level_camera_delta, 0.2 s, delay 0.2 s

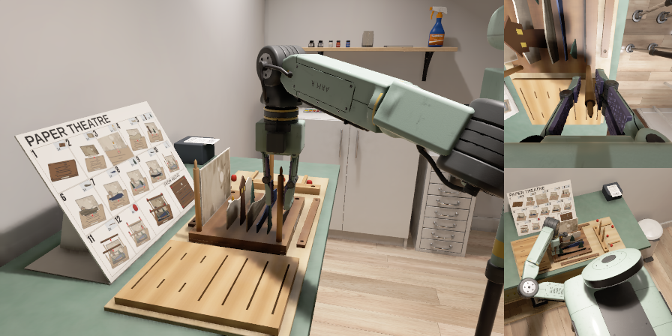R 52 281 685, 0 100 0, 96 0 -27, 24. Base. Camera 1229, 0 31 95, 100 0 0

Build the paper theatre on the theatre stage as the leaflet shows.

R500420507 B500500500
